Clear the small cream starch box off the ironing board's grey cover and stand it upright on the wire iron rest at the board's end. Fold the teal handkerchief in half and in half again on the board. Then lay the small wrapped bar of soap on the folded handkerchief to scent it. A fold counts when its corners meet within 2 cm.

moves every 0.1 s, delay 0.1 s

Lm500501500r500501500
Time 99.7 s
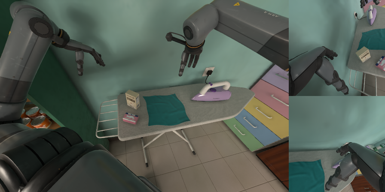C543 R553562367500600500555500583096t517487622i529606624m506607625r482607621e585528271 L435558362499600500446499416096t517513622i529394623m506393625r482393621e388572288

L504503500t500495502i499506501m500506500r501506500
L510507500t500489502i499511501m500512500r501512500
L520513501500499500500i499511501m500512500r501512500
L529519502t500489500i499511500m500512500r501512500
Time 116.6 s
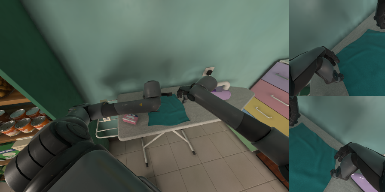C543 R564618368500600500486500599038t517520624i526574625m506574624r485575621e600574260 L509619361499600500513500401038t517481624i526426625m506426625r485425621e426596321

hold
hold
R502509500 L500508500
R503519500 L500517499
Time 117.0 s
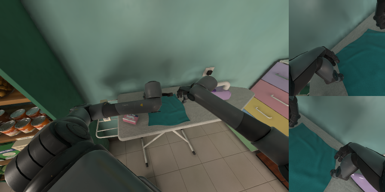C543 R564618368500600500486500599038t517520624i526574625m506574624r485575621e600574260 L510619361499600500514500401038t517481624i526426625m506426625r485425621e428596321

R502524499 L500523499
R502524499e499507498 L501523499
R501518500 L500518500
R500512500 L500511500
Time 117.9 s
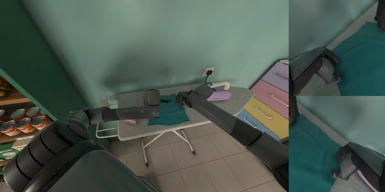C543 R565630368500600500486500599038t517520623i526574625m506574624r485575621e599578259 L510630361499600500514500401038t517481624i526426625m506426624r485425621e426599318

Rt500505500i500496500m500495500r500495500 Lt500494500i499506500m500505500r500505500
Ri500496500r500495500 Lr500505500
Rt500505500i500496500m500495500r500495500 Lt500494500i499507500m500505500r500505500
Rt500505500i500496500m500495500r500495500 Lt500494499i499507499m500505500r500505500
Rt500505500i500496500m500495500r500495500 Li499507499m500505500r500505500
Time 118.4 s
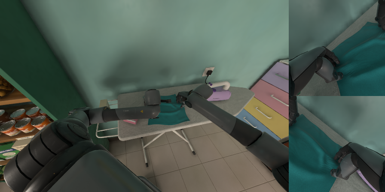C543 R565630368500600500486500599031t517522624i526570625m506569624r485569621e599578259 L510630361499600500514501401028t517475624i526430625m506431624r485431621e426599318

Rt500506500i500496500m500495500r500494500 Lt500496500i499507499m500505500r500505500
Rt500507499i500496500m500495500r500494500 Lt500497500m500505500r500505500
Rt500507499i500496500m500495500r501494500 Lt500497500i500505500m500505500r500505500
R501503501t500507499i500495500m500495500r501494500 Lt500495500i500505500m500505500r500505500
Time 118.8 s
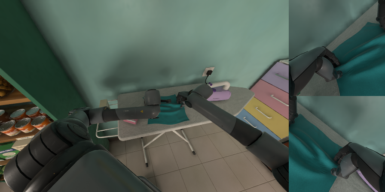C543 R565630368500600500486500599022t516525624i525565625m506563625r486562621e599578259 L510630361499600500513500401017t517470624i525437625m506437625r486437621e426599318

Ri500495500m500495500r501494500 Li500505500m500505500r500505500
Rt500505500i500495500m500495500r501494500 Lt500495500i499506500m500505500r500505500
Rt500505500i500495500m500495500r501494500 L500503499t500495500i499506500m500505500r500505500
Rt500505500i499495500m500495500r501494500 Lt500495500i499507499m500505500r500506500
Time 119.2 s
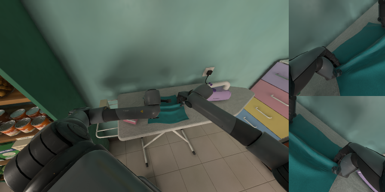C543 R565630368500600500486500599012t516530623i525560625m506558625r487555621e599578259 L510630361499600500514500401008t517466624i525441625m506442625r487443621e426599318

Rt500506500i499494500m500495500r500495499 Lt500495500i500503499m500506500r501506500
Rt501506500i499494500m500495500 Lt500494500i500502499m500506500r501506500
Rt501506500i499494499m500494500 Lt500493499m500501499
Rt500507499i499494498r500499500 Lm500500499
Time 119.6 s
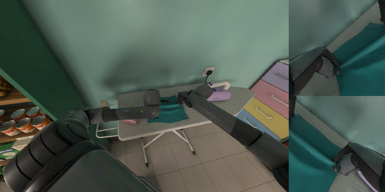C543 R565630368500600501486499599001t516535624i524554626m506552625r487548621e599578259 L510630361499600501514501401000t517463625i524445625m506448625r487450621e426599318

Rt500505499i500496499m500498499 Lt500492498i500504499m500504499
Rt501508497i500495498m500497498 Lt500489496i499507498m500506498
Rt501512496i499492497m500496497
Rm500496498
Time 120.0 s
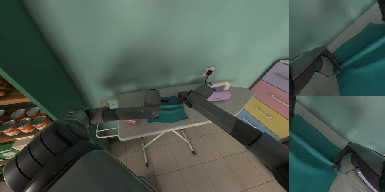C543 R565630368500600501486499599000t516536625i524552625m506551625r487547621e599578259 L510630361499600500513500401000t517461625i524445625m506447625r487453621e426599318

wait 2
R501497501 L500497500
R501491501 L500491501
R502482503 L501482503e503494507
R502474504500501500500 L502475505e505492510
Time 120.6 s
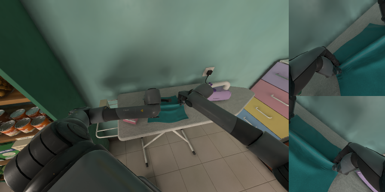C543 R565628368500600500486500599000t516536624i524551625m506551625r487547621e599578259 L510628361499600500513500401000t517461624i524446625m506448625r487453621e426599318

R503468506500502500500 L503468509500502500500e507490511
R505467507500504500500 L504466515500504500500e507488512
R507466507500508500500 L505466522500507500500
R508468507499510500500 L506468527500510500500
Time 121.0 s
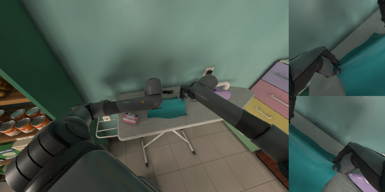C543 R566616371500600500489500599000t516536624i524551625m506551625r487547621e600572262 L511616365499600500511500401000t517461624i524446625m506448625r487453621e429595323

R508469509500511500500 L508469531500511500500
R508470512500511500500 L509470533500511499500
R508473513500511500500 L510472534501511499500
R508474513500511499500 L510474534501511500500
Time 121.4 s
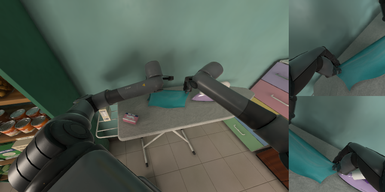C543 R570602375500600500505500600000t516536624i524551625m506550625r487547621e598566265 L515602378499600499495499400000t517461624i524446625m506448625r487453621e433588329

R506479510500509499500 L509479527501509500500
R504485507500506500500 L507485519500506499500
R503492503 L503492509500503499500
L501497503501501500500
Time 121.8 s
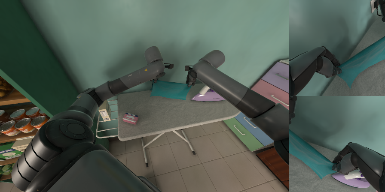C543 R573594379500600500518500598000t516536624i524551625m506550625r487547621e594560269 L518594389499600499483499401000t517461624i524446625m506448625r487453621e438582333

hold
hold
hold
hold
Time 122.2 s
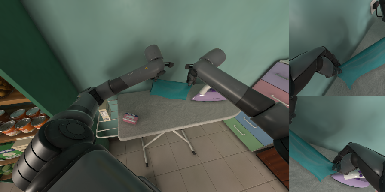C543 R573593379500600500519500598000t516536624i524551625m506550625r487547621e594560269 L519593391499600500481500402000t517461624i524446625m506448625r487453621e438582334

hold
hold
hold
R499506493503500499500 L498506492502500499500
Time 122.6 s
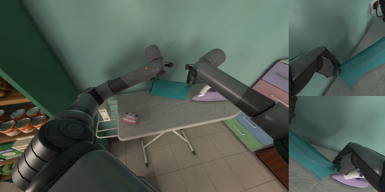C543 R573593379500600500519500598000t516536624i524551625m506550625r487547621e594560269 L519593391499600500481500402000t517461624i524446625m506448625r487453621e438582334

R497513486506501499500e519511483 L497514485505500499500
R496520477508501499500e524519475 L495520477508500499500e477511486
R496523472510500498500 L495523473510500498500e474511483
R495526471510500498500 L494526471511500498500
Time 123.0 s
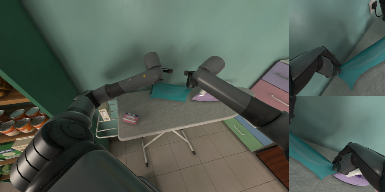C543 R572596376501600506520494598000t516536624i524551625m506550625r487547621e600565263 L518597387500600505482505402000t517461624i524446625m506448625r487453621e432585330

R495526471510500498500 L494527471510500498500
R495527472510500498500 L494527471510500498500
R495528471511500498500 L494527471511500498500
R495526471511500498500 L494527471511500498500
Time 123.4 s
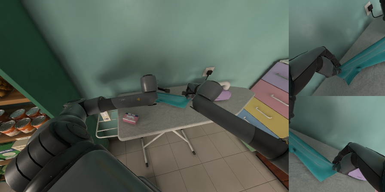C543 R570609362505597523519476595000t516537624i524552625m506550625r487547621e608577249 L515609373503597523482523404000t517461624i524446625m506448625r487453621e422591322

R495526471510500498500 L494527471510500498500
R495526473510500498500 L494526473510500498500
R495526475510500498500e500523468 L494525474509500498500e488507484
R496521479508500499500 L496521479508500499500
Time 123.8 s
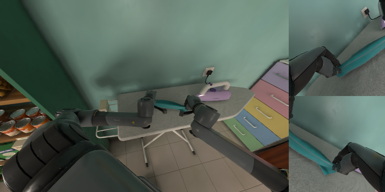C543 R567620351508592538518461590000t516537624i524552625m506550625r487547621e610589235 L513620362507592538483539410000t517461624i524446625m506448625r487453621e415596313

R498514484506500499500 L497514485506500499500
R499512488504500499500 L497512488504500499500
R498510491504500499500 L497510491503500499500
R499506495 L498506495502500500500
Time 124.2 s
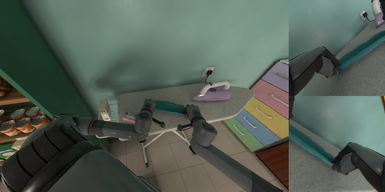C543 R566627343509588547517452586000t516537624i524552625m506550625r487547621e609595226 L511627354508588547483548414000t517461624i524446625m506448625r487453621e413598308

R500502498
hold
hold
L500500500
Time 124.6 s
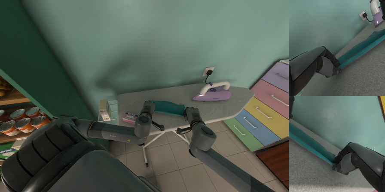C543 R565628342510587549517450585000t516537624i524552625m506550625r487547621e608597223 L511629353508587549483549415000t517461624i524446625m506448625r487453621e412598307

R500500498 L500500498
R500500494 L499500495500501500500
R499500490500501500500 L498500492
R498499487 L497500489500501500500
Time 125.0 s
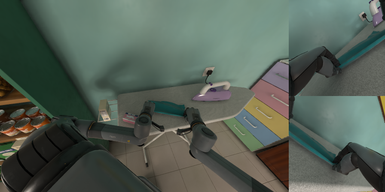C543 R565628340510587549517450585000t516537624i524552625m506550625r487547621e608597222 L511629351509587549483549415000t517461624i524446625m506448625r487453621e412598306

R497500486500501500500 L497499488500501500500
R497500487500501500500 L498500490500501500500
R498500490 L498500493500501500500
R500500495500501500500 L499500496
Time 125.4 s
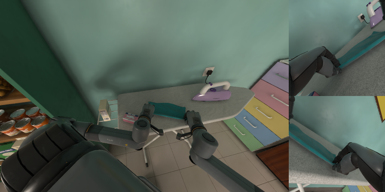C543 R564628335511586549519450584000t516537624i524552625m506550625r487547621e609598219 L510629347510587549481549415000t517461624i524446625m506448625r487453621e410598305

hold
hold
R499500495e502496498 L499500495
R498500490 L497500490
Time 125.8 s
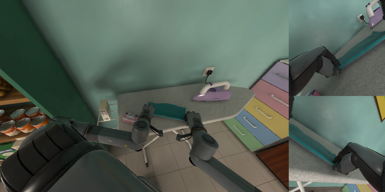C543 R564628334511587549519450584000t516537624i524552625m506550625r487547621e608598218 L510629346510587548481549415000t517461624i524446625m506448625r487453621e410598304

R498499488 L497499488
R498500490 L497500490
R499500494 L498500494
hold
